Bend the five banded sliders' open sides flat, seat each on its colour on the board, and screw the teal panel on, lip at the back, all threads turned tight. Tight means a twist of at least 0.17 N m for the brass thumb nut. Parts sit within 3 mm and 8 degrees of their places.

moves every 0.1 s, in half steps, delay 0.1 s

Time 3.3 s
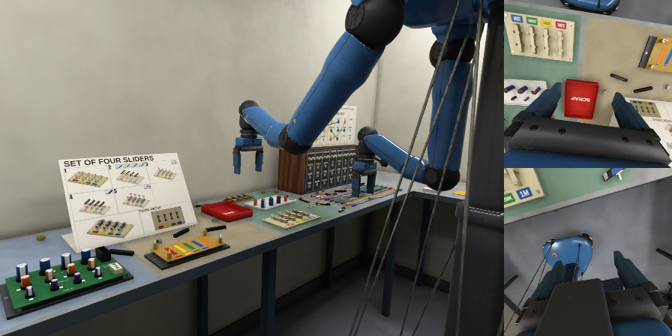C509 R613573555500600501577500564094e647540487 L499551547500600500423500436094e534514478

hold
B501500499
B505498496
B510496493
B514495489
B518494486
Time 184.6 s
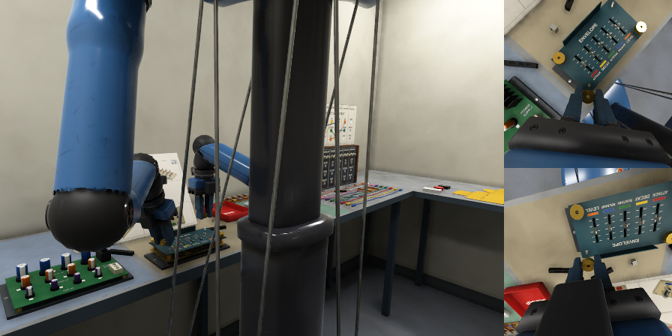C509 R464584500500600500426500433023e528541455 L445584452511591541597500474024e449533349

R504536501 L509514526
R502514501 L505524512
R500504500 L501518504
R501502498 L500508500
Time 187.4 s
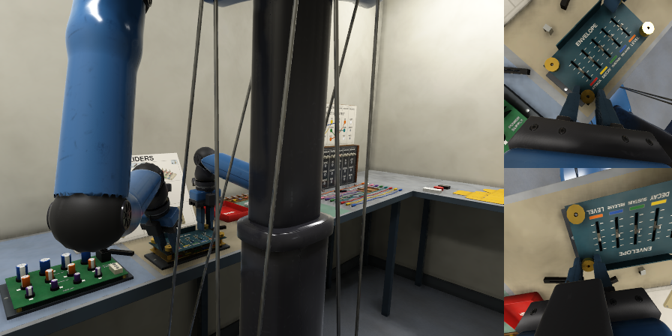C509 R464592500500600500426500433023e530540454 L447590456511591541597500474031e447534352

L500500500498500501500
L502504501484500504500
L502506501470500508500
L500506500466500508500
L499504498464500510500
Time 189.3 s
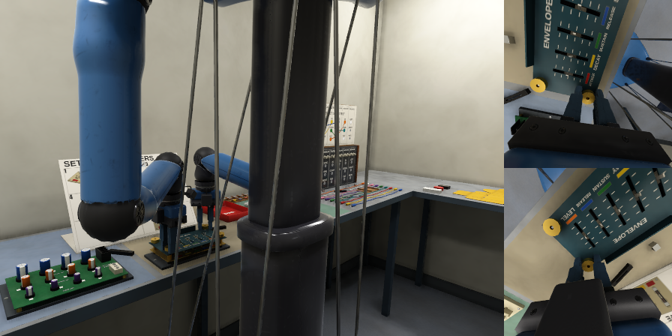C509 R464592500500600500400500496022e530541454 L447591455500600500557500418024e444540376

R502500501500618500500 L498500499500616500500
R502500501500618500500 L498500499500616500500
R502500501498616499500 L498500501500616500500
R504500501498618499500 L499500502502618501500
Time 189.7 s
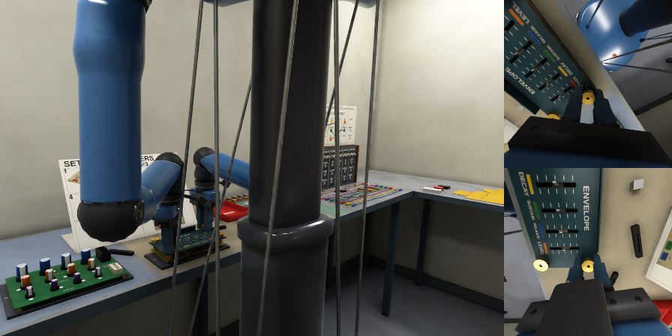C509 R464592500500600500434500575022e530541455 L447591455500600500472499404024e444540375

R504500501501618498500 L499500504502616501500
R504500501501618498500 L499500504500616500500
R504500501498616499500 L499500504502616501500
R504500501498616499500 L501500504502616499500
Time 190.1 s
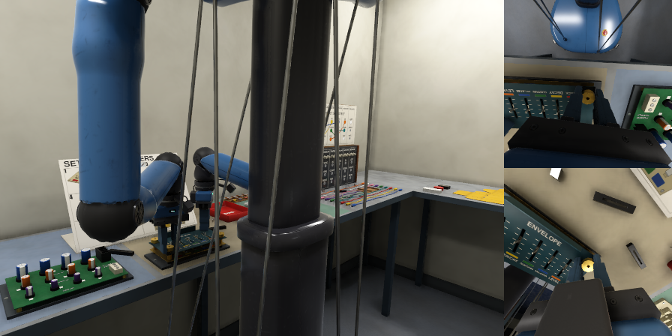C509 R464592500500600500528500596022e529541455 L446592454500600500404500472024e444540375

R504500499498618499500 L501500504502616499500
R504500499498618499500 L501500504502616499500
R504500499498616499500 L503500505502616501500
R502500499498616499500 L503500505502616501500
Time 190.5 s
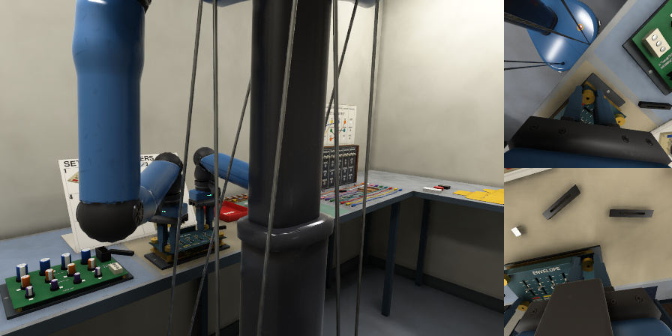C509 R464592500500600500588500548022e530541455 L446592454500600500412500547024e444540375

R502500499500616500500 L503500505501616498500
R502500499500616500500 L505500504501616498500
R502500499498618499500 L505500504502616499500
R502500499500618500500 L505500504501616498500
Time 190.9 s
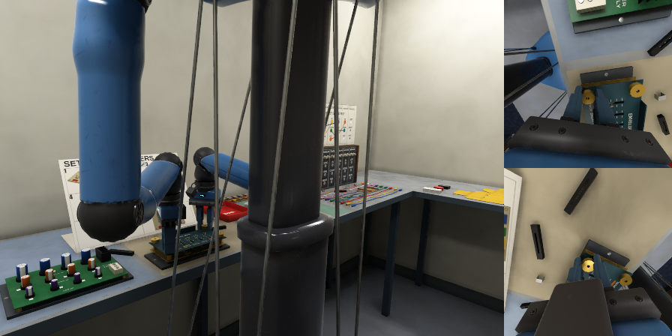C509 R464592500500600500593500462022e530541455 L446592455499600500481500598024e444540375

R502500499500616500500 L506500502501616498500
R502500499499616502500 L506500502502616499500
R502500499500616500500 L506500502501616498500
R502500501500616500500 L504500499501616498500
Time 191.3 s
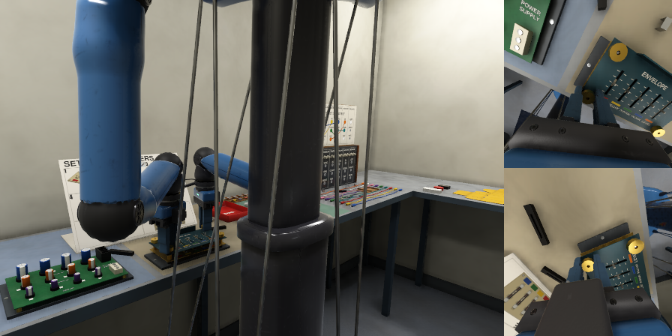C509 R464592500500600500517500402022e530540454 L446592455499600499573501569024e444540376

R500500500500608500510 L504500499501608498510
R502500501500570500508 L504500499501572498506
R502500501500522500500 L502500499501524498500
R502500501500462500500 L502500499501466498500
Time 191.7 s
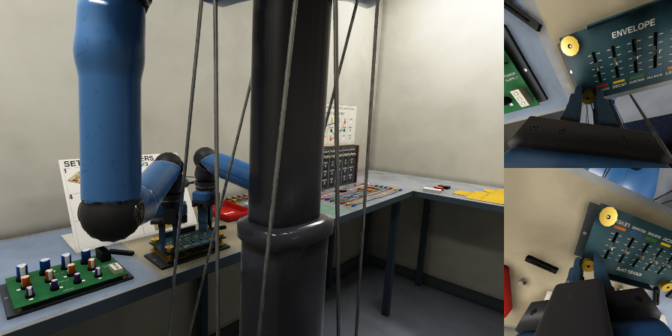C509 R464592500500600500466500406024e530540454 L446592455500600500597500523034e444540375

R500498500500414500500 L502500501500420500500
R500498500500394500500 L502500501500400500500
R499498502500392500500 L500500500500398500500
R500500500500392500500 L500500500500400500500
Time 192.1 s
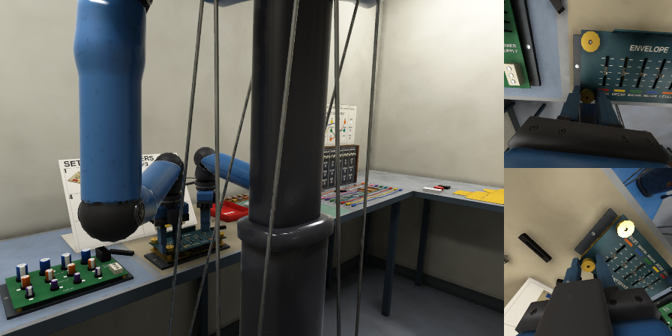C509 R465592500500600500538500407030e530541454 L447592455500600500561500579030e444540375

R498500499500390500500 L500500500500400500500
R498500499500390500500 L500498500500398500500
R500498500500392500500 L500498500500398500500
R502498501500390500500 L500500500500398500500
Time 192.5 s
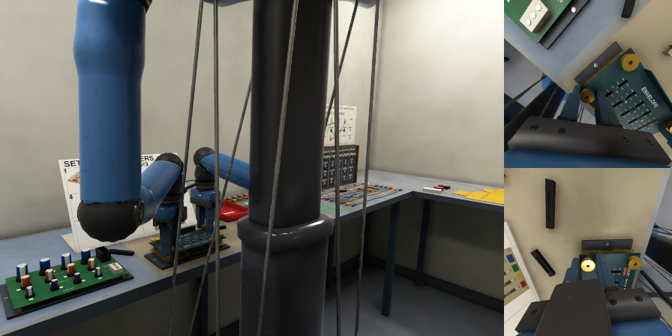C509 R464592500500600500594500466030e530541455 L447592455500600500487500599030e444540375

R500500500500390500500 L500500500501400498500
R500500500500392500500 L500500500501400498500
R500500500500392500500 L500500500498398499500
R500500500500392500500 L500500500498398499500
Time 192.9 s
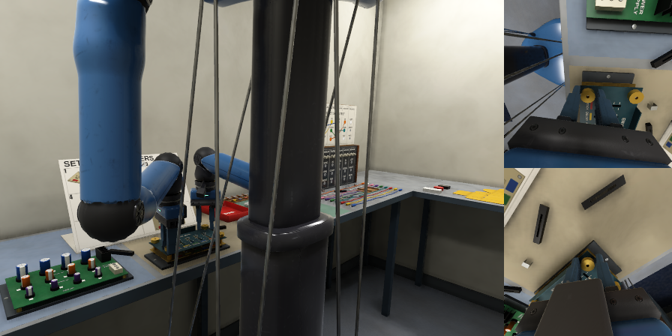C509 R464592500500600500588500547030e530540454 L446592455500600500421500562030e444540375

R500500500500390500500 L500500500500400500500
R500500500500390500500 L501500498500400500500
R500500500500392500500 L501498498500398500500
R500498500500392500500 L500498500500398500500
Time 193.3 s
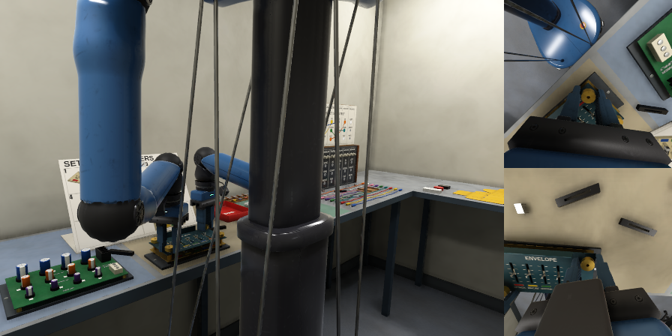C509 R464592500500600500523500597030e530541454 L447592455500600500401500489030e444540375

R500498500500390500500 L500500500498400499500
R500500500500390500500 L500500500498400499500
R500500500500390500500 L500500500500398500500
R500500500502392501500 L500500500500398500500
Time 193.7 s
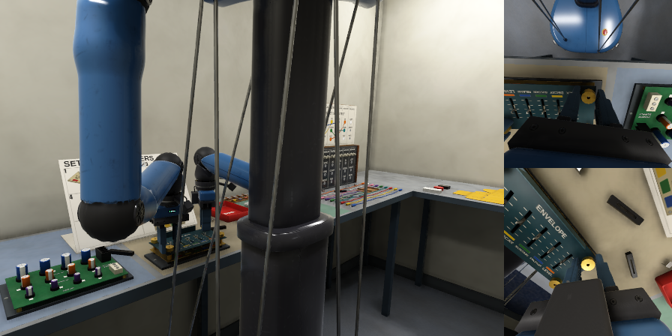C509 R464592500500600499443500582030e529541455 L446592455500600500437500422030e444540375

R500500500502392501500 L500500500500400500500
R501500498500392500500 L500500500500400500500
R501498498500390500500 L500500500500398500500
R500498500500392500500 L500500500500398500500
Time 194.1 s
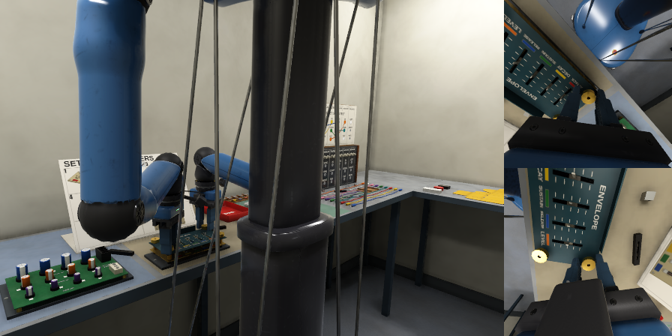C509 R464591500500600500401500512030e530540454 L446592455500600500510500401030e444540375

R500500500500398500470 L500498500500406500470
R500500500500432500500 L500498500500438500500
R500500500500472500500 L500500500500474500500
R500500500500492500500 L500500500500492500500
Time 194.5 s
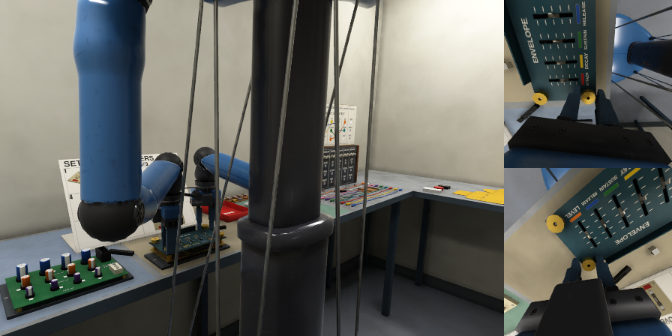C509 R464592500500600500408500461022e530541455 L446592455500600500555500417028e444540375

hold
hold
hold
hold
R502500501500546500500 L500500500500544500500
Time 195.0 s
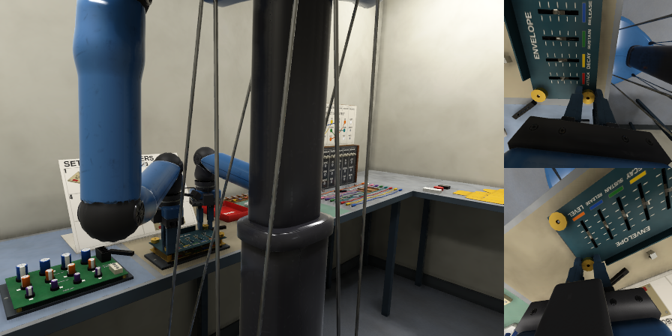C509 R464592500500600500406500465022e530541455 L446592455500600500552500415022e444540375

R502500501500594500500 L500500500500588500500
R502500501501608498500 L500500500500600500500
R502500501501610498500 L500500500502600501500
R502500501500610500500 L499500502502600501500
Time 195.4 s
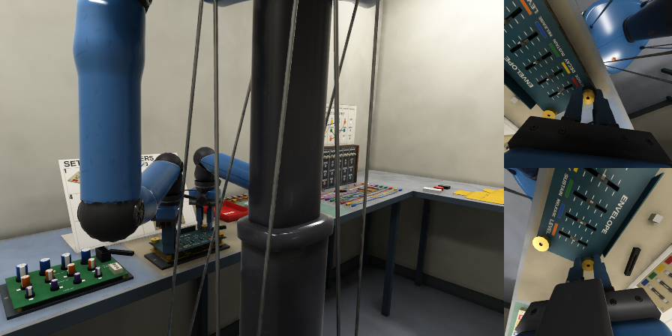C509 R464592500500600500411500545022e530541455 L446592455500600500478500402022e444540375

R502500501500610500500 L499500502500602500500
R502500501500610500500 L501500502500602500500
R502500501500610500500 L501500502500600500500
R502500501498610499500 L501500502500600500500
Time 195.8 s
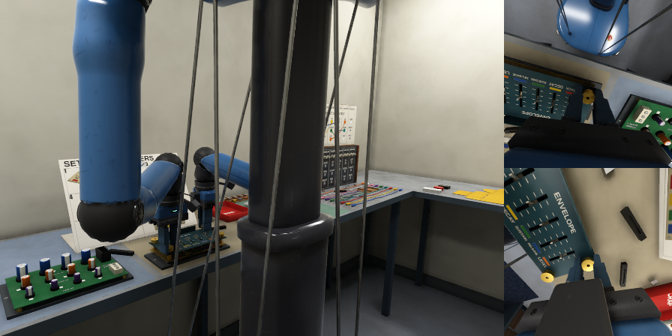C509 R464592500500600500474500597022e530540454 L446592455500600500416499446022e444540375

R502500501498610499500 L501500502502602501500
R502500501500610500500 L501500502501602498500
R502500501500610500500 L501500502500602500500
R502500501498610499500 L501500502502602501500
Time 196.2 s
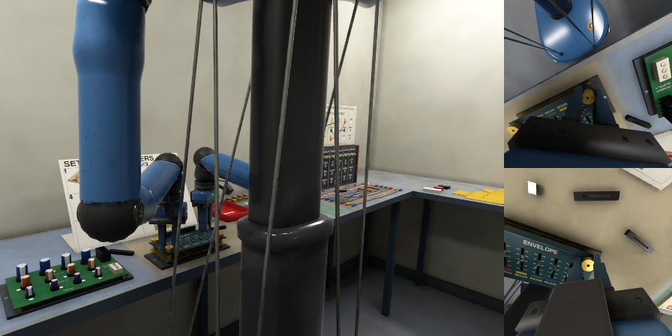C509 R464592500500600500555500584022e530541455 L446592455500600500402500521022e444540375

R502500501498608499500 L501500502502600499500
R502500501500608500500 L503500503501600498500
R502500501500610500500 L503500503500602500500
R502500501500610500500 L503500503500602500500
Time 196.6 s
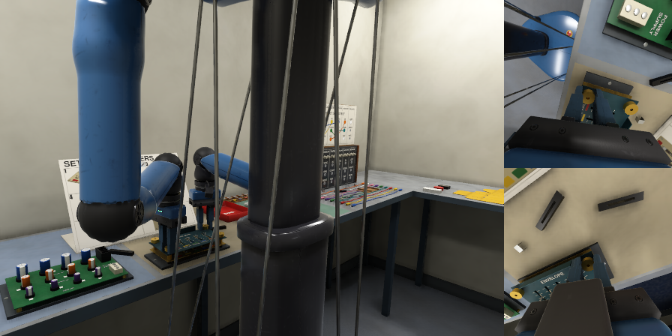C509 R464592500500600500599500515022e530541455 L446592455500600500445500583022e444540375

R502500501500610500500 L503500503500602500500
R502500501500610500500 L503500503501602498500
R502500501500608500500 L503500503501602498500
R502500501500608500500 L504500501502602499500
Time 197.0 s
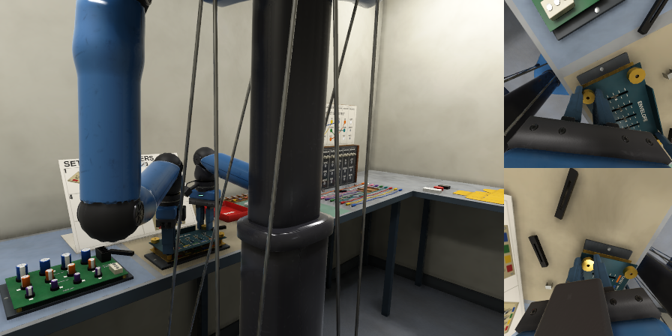C509 R464592500500600500577500437022e530541455 L446592455500600500520500598022e444540376

R502500501500610500500 L504500501502602499500
R502500501500610500500 L504500501500600500500
R502500501500610500500 L504500501500600500500
R502500501500608500500 L504500501501602498500
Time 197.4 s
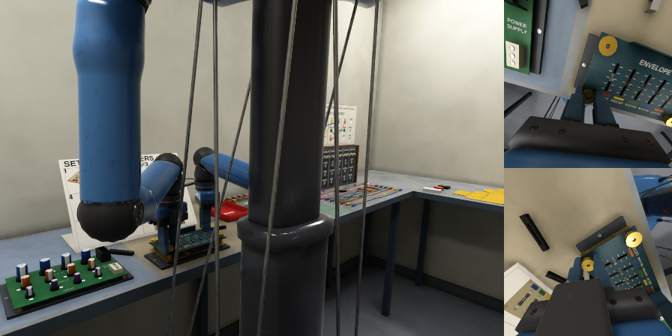C509 R464592500500600500514500401022e530541455 L446592455500600500577500564022e444540376

R502500501500602500510 L502500501501596498510
R502500501500566500508 L502500501500562500508
R502500501500520500500 L502500501500518500500
R502500501500462500500 L502498501501462498500
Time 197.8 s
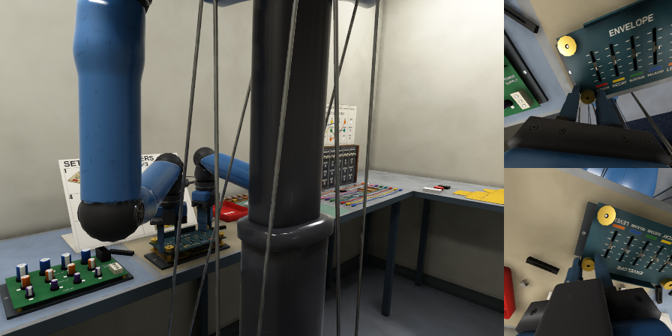C509 R465592500500600500470500405031e530541455 L447592455500600500596500527032e444540376

R500498500500414500500 L500498500501414498500
R498498499500394500500 L501500498500394500500
R498500499500392500500 L501500498500390500500
R500500500500392500500 L500500500500390500500
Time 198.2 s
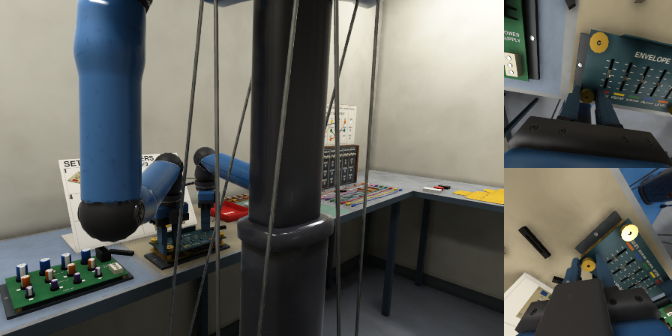C509 R464592500500600500538500407030e530541455 L447592455500600500556500583030e444540375

R500500500500390500500 L500500500500392500500
R500500500500390500500 L500500500500392500500
R500500500500392500500 L500500500498390499500
R500500500500392500500 L500500500498390499500
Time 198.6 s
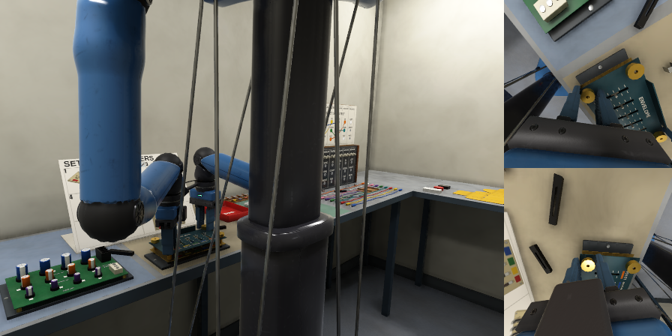C509 R464592500500600500597500476030e530541454 L447592455500600500466500594030e444540375

R500500500500390500500 L500500500500392500500
R500498500498390499500 L500500500500392500500
R500498500500392500500 L500498500500390500500
R500500500500392500500 L500498500500390500500
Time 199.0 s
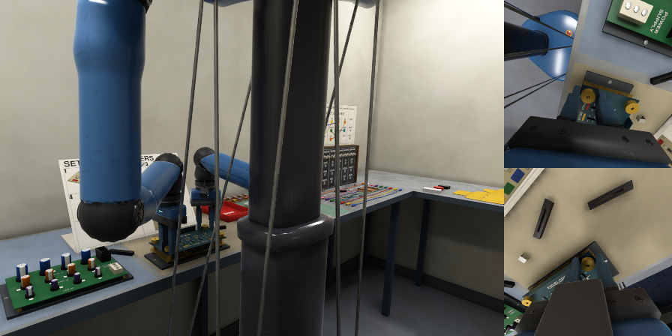C509 R464592500500600500588500548030e530541455 L446592455500600500412500547030e444540375

R501500498500390500500 L500500500500392500500
R500500500500390500500 L500500500498392499500
R500500500500392500500 L500500500498392499500
R500500500500392500500 L500500500500392500500
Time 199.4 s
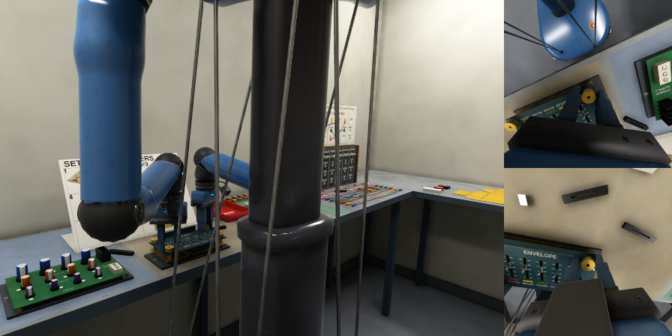C509 R464592500500600500513500599030e530541455 L446592455500600500410500457030e444540376

R500498500500392500500 L500500500500390500500
R500498500500390500500 L501498498500390500500
R500500500500390500500 L500498500500392500500
R500500500500392500500 L500500500500390500500
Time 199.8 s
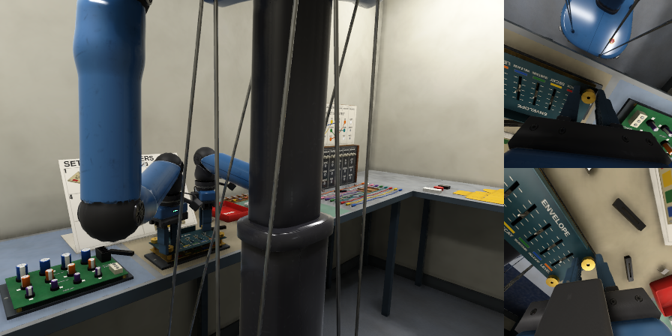C509 R464592500500600500435501576030e529541455 L446592455500600500472500404030e444540375

R500500500502392501500 L500500500500390500500
R500500500502390501500 L500500500500392500500
R502500501500390500500 L500500500500392500500
R500498500500392500500 L500500500500392500500
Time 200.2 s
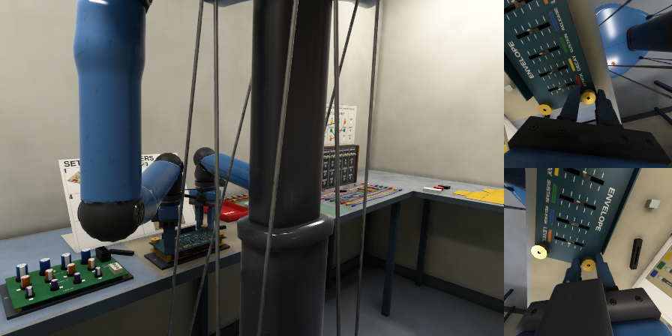C509 R464592500500600500401500512030e530541454 L446592455500600500544500410030e444540375

R500498500500398500470 L500500500500398500470
R500500500500434500500 L500500500500432500500
R500500500500472500500 L501498498500470500500
R501500498500490500500
